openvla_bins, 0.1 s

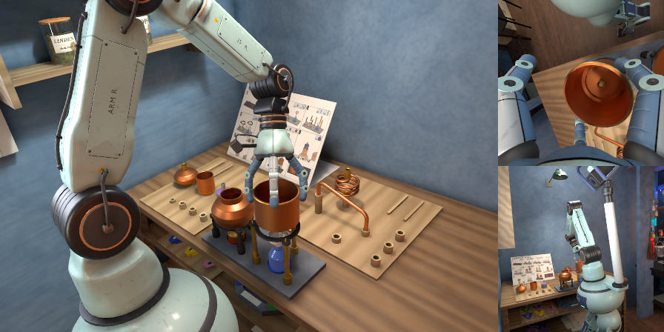R 59 69 794, 4 100 1, 11 -2 99, 121, tips 0 -79 147, 56 27 146, -57 29 146. Base. Camera 1472, -8 -87 -49

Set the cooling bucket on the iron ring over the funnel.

128 130 129 129 128 128 190 128 128 128 128 128 128 128 128 128 128 128 128
